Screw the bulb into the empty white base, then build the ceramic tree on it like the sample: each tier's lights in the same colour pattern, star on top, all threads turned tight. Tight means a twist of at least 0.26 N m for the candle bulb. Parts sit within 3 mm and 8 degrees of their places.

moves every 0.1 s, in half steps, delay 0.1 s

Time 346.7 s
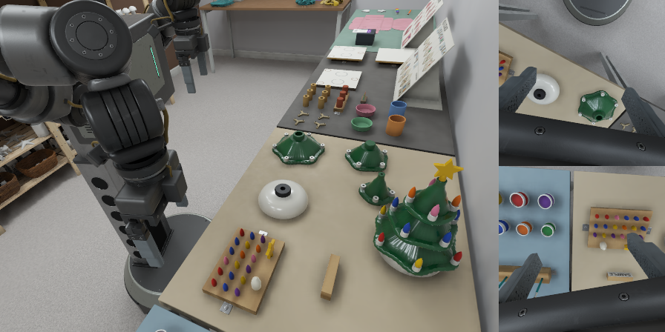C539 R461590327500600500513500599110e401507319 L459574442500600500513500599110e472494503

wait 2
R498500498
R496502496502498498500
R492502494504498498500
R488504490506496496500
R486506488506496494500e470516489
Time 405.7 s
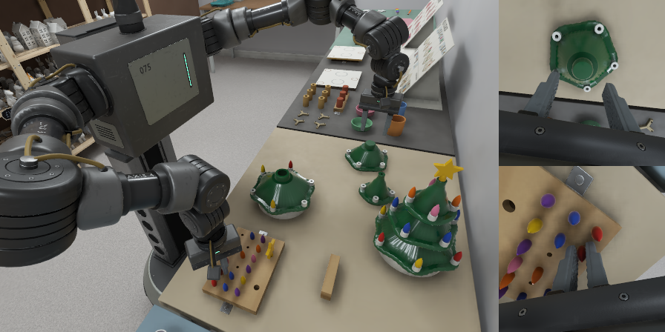C539 R472651343500600501408500460011e436549306 L590627448500600500413500549056e551538492

R500496500
R500482500500500500497
R504462504
R516440516500496500500
R535426529500494500500
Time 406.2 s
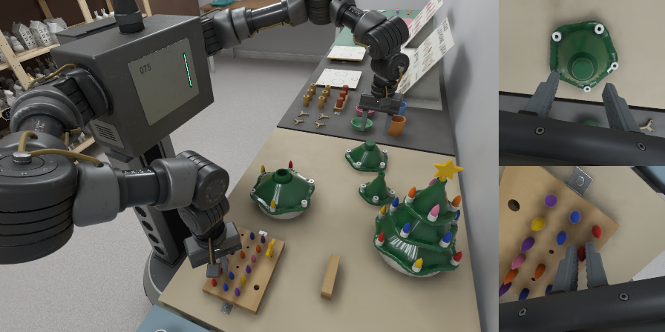C539 R472646343500600501408500460011e435545307 L590627448500600500413500549056e551538492

R555430545498492500500e547446537
R569444554498492500500e563454551
R577462562500490500500e573466560
R581470564500490500500
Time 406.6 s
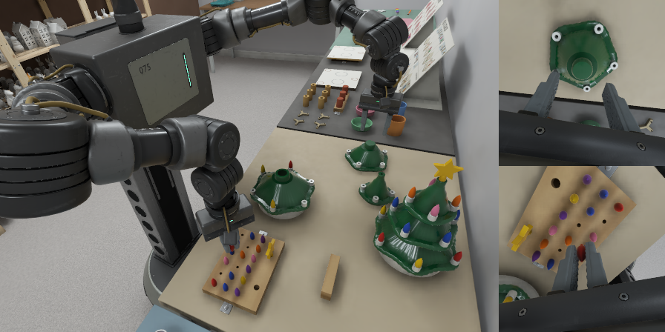C539 R482634351500600500411500455011e443537313 L590627448500600500413500549056e551538492

R581478566500490500500
R581484566500488500500
R583490566500488498500
R585496566500488498500
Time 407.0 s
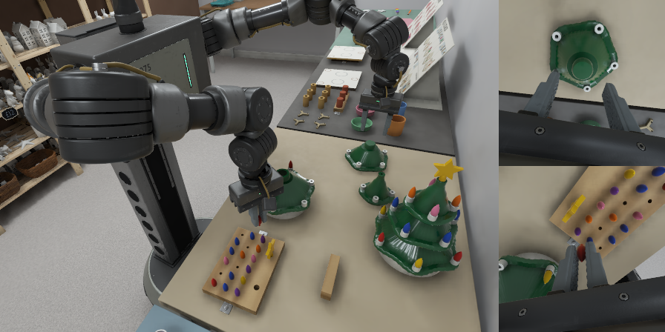C539 R498629364500600500414500449011e458533327 L590627448500600500413500549056e551538492

R583500566500490500500
R581504566500490500500e560506587
R575508562500490498500
R567514555500490498500
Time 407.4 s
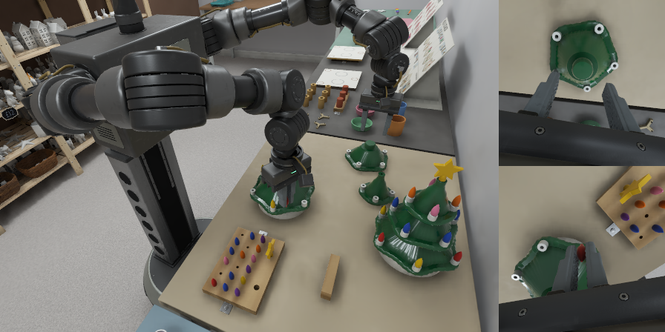C539 R516629378499600500418499442011e472535343 L590627448500600500413500549056e551538492

R549518539
R528518521500496498500
R512510508
hold
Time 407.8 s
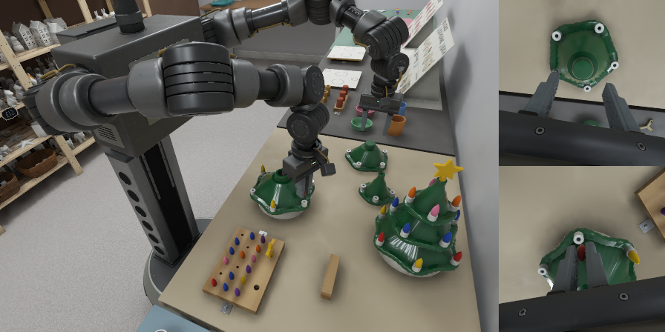C539 R526632387500600500421500438011e479538355 L590627448500600500413500549056e551538492

hold
hold
R500510500
R500522500
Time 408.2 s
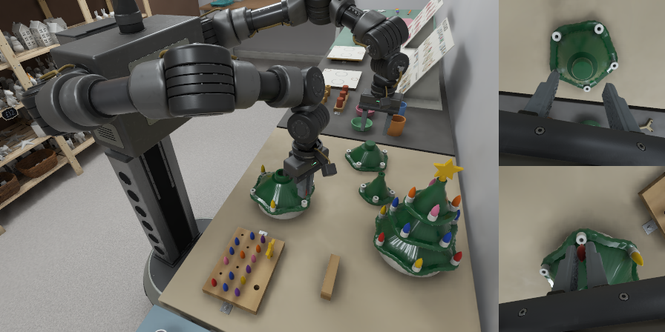C539 R527632387501600500422500438011e479539356 L590627448500600500413500549056e551538492

R500528502
R500526502
R500520500
R498516500
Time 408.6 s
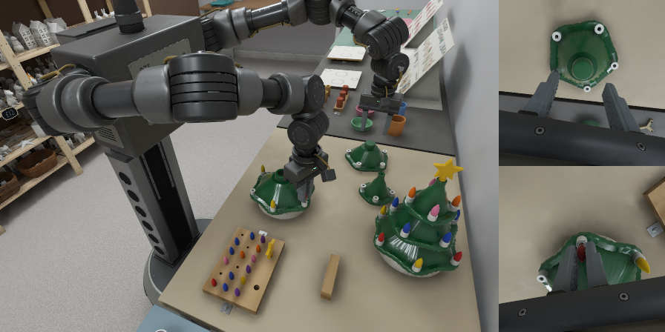C539 R527637387501600500422500438011e480542356 L590627448500600500413500549056e551538492

hold
hold
hold
R500500500500500502510
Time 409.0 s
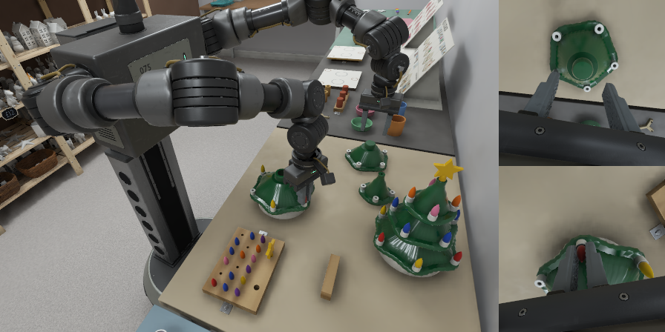C539 R527639387501600500422500438011e480543356 L590627448500600500413500549056e551538492

hold
R500500500500500500500
hold
R498488500
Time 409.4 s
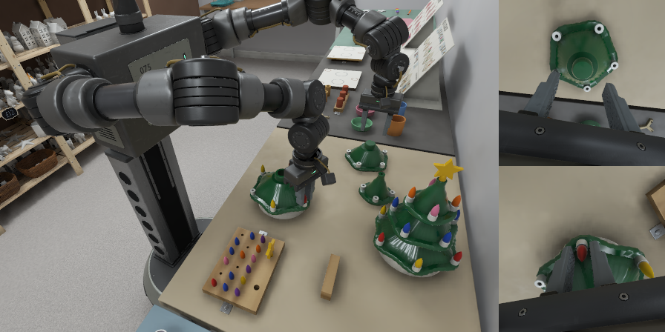C539 R527639387500600500422500438021e480544356 L590627448500600500413500549056e551538492

R498468500
R492444488500492500500
R475426471500478500500
R455428447500462500500e455430447
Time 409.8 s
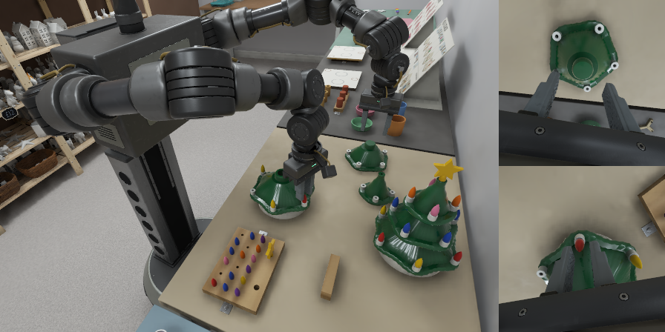C539 R526631386500600500424500435021e479539355 L590627448500600500413500549056e551538492

R438448425500450500500e442438429
R428474414502442502500e436456421
R426492410502436502500
R426506412500436502500
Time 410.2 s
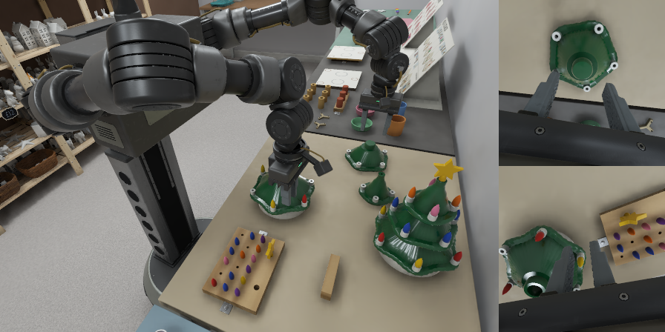C539 R513622371500600500452500412021e468527342 L590627448500600500413500549056e551538492

R428518414500438500500
R428528416500438500500
R430536416500440500500
R434548419500442502500e443534435
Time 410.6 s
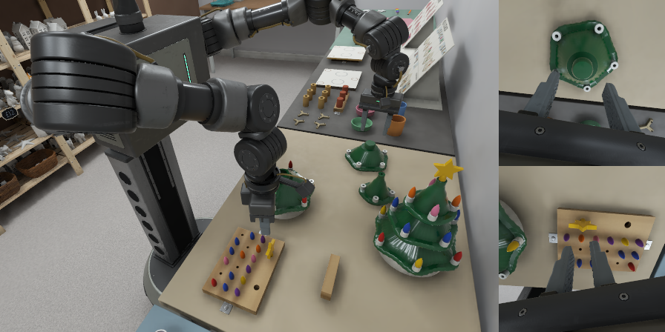C539 R498626353500600500495500400021e454526326 L590627448500600500413500549056e551538492

R438562427500448502500e447552437
R449576439500456500500e457572443
R465584459500468500500e475574461
R479580476500482500500
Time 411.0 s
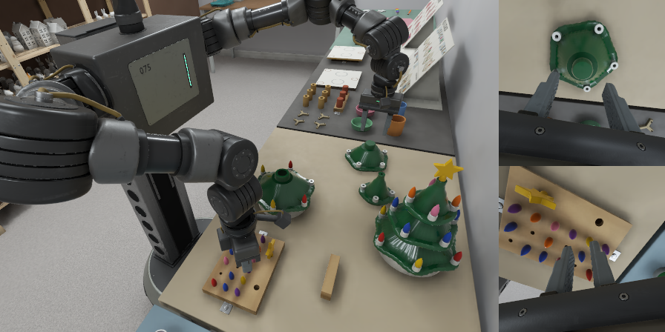C539 R487640339500600501529501404021e443535313 L590627448500600500413500549056e551538492

R492562490
R500534498e504532496
Re502518498
hold
